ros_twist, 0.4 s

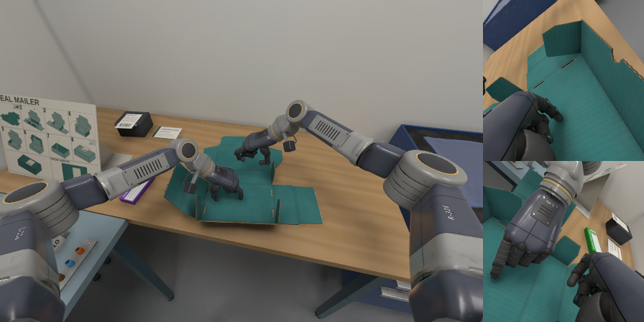R 606 -41 91, 2 9 -100, 14 99 9, 30, tips 16 16 107, 16 78 108, 6 43 74, -10 40 66, -21 39 60. L 513 45 17, 1 1 -100, -4 100 1, 43, tips 15 -10 125, 15 -93 125, 6 -44 73, -10 -41 65, -21 -40 58. Base. Camera 111 -2 587, 71 0 -70, -1 -100 0

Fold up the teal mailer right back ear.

right_twist: {linear: {x: -0.001, y: 0.000, z: 0.001}, angular: {x: 0.00, y: 0.00, z: 0.00}}
right_gripper: {position: 0.030}
right_thumb: {thumb_x: 0.000, thumb_y: 0.000, thumb_z: 0.000}
right_index: {index_x: 0.000, index_y: 0.000, index_z: 0.000}
right_middle: {middle_x: 0.000, middle_y: 0.000, middle_z: 0.000}
right_ring: {ring_x: 0.000, ring_y: 0.000, ring_z: 0.000}
right_little: {little_x: 0.000, little_y: 0.000, little_z: 0.000}
left_twist: {linear: {x: 0.000, y: 0.000, z: 0.000}, angular: {x: 0.00, y: 0.00, z: 0.00}}
left_gripper: {position: 0.054}
left_thumb: {thumb_x: 0.000, thumb_y: 0.000, thumb_z: 0.000}
left_index: {index_x: 0.000, index_y: 0.000, index_z: 0.000}
left_middle: {middle_x: 0.000, middle_y: 0.000, middle_z: 0.000}
left_ring: {ring_x: 0.000, ring_y: 0.000, ring_z: 0.000}
left_little: {little_x: 0.000, little_y: 0.000, little_z: 0.000}
cmd_vel: {linear: {x: 0.000, y: 0.000}, angular: {z: 0.000}}
